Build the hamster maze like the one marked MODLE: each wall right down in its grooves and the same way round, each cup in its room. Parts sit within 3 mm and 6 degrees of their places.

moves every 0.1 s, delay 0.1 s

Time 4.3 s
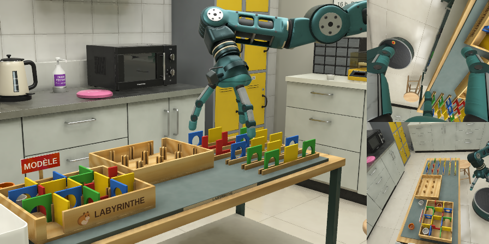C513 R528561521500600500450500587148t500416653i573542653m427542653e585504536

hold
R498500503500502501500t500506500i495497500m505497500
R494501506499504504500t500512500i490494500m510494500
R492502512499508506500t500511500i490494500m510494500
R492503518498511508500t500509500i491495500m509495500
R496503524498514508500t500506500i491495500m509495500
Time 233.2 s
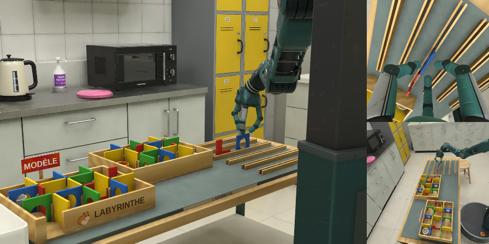C513 R558600677492599509566512426032t500476652i521512652m479512652e572541593

R499511500t500504500i496498500m504498500
R500509500t500504500i496498500m504498500
R500506500t500504500i496498500m504498500
Rt500504500i496498500m504498500
Rt500504500i496498500m504498500
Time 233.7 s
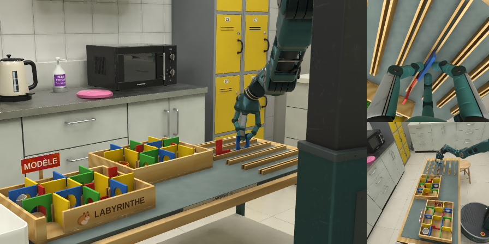C513 R558605677492599509566512426020t500482652i516509652m484509652e571541593

Rt500504500i496498500m504498500
Rt500504500i496498500m504497500
Rt500505500i496498500m505497500
Rt500499500i495497500m505497500
Rm506497499
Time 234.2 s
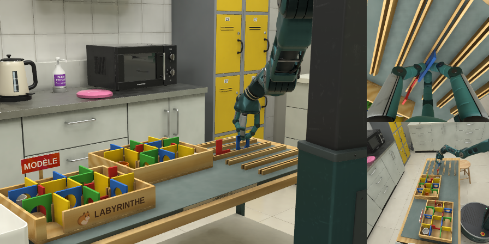C513 R558605677492599509566512426009t500486653i511506653m489506653e571541593

Ri494497499m506496499
Rt500505498i496498498m504498498
R500499500t500512495i489494493m511494493
R500490500t500517492i483490487m518490487
R500479500t500518491i481489486m520489485
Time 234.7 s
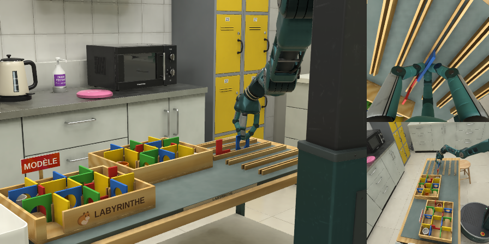C513 R558605677492599509566512426004t500485653i507504653m493504653e571541593

R500467500
R498460498
R490458493
R479462486499500500500
R468476478498500499500
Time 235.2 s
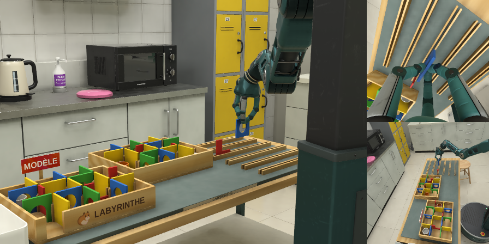C513 R555586675492599510566512426002t500486653i506503651m494503652e569543591

R460492472
R456500469498500498500
R456500469498500498500
R457500469498500499500
R458500469498500499500
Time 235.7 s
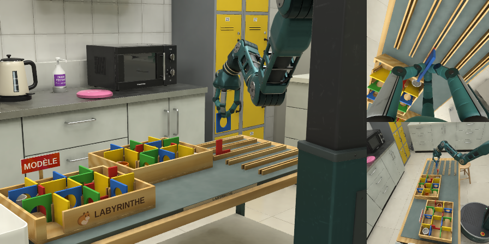C513 R534581660495600507566509426002t500486653i506503651m494503652e558552581

R457500469498499499500
R457501470498499499500
R460502472498500499500
R465503475498500499500
R473503481
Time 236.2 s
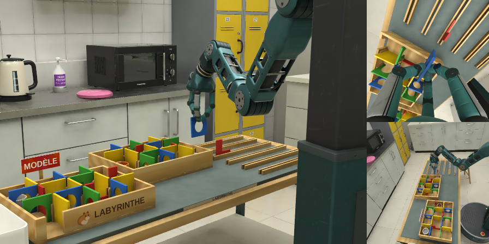C513 R512582643497600504567505426002t500486653i506503651m494503652e548555573

R481503487
R490502493499500500500
hold
hold
hold
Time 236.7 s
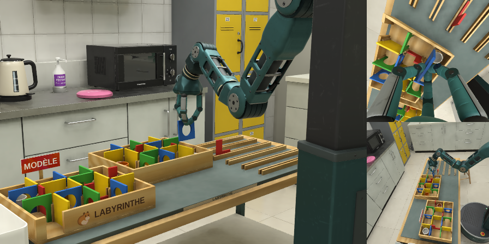C513 R505583638498600502567503426002t500486653i506503651m494503652e545556572

R501501499503500503500
R502503499506499505500
R502506499505499504500
R500509499
R499513500
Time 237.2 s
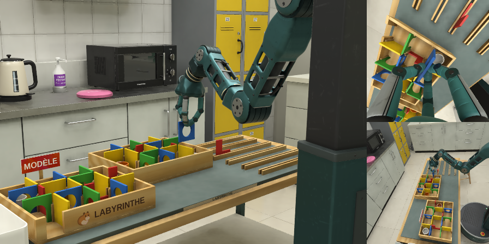C513 R505584638493599508567511427002t500486653i506503651m494503652e548559568

R499517500
R500518500
R500517500
R501518500
R501519500
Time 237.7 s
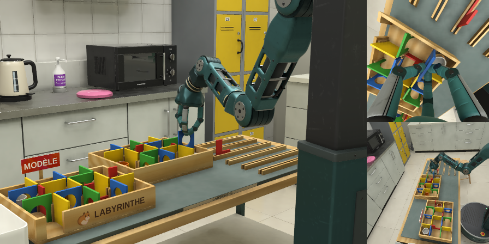C513 R505593638493599508567511427002t500486653i506503651m494503652e549561566

R500519500
R500517500
R500513500
R500509500
R500504500
